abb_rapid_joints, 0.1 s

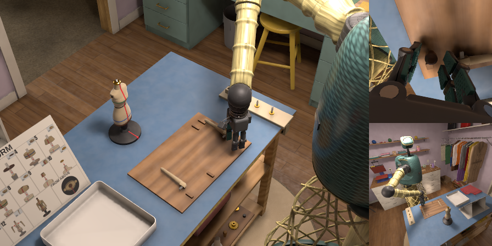R joints 94 59 37 136 52 56 64, 387 -272 56, 1 0 -100, 39 -92 0, 44. Torso joints 824. Base. Camera 445 940 1400, 8 -69 -72, -100 -9 -2
MoveAbsJ [94.4,59.1,36.9,135.7,52.2,56.1,64.1], vmax, fine, tool0;
g_MoveTo 44.4;
Set_torso [824.0];
Set_base [0.0,0.0,0.0];

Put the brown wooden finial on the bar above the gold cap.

MoveAbsJ [92.3,58.8,37.5,134.6,50.8,55.6,64.5], vmax, fine, tool0;
Set_torso [823.0];
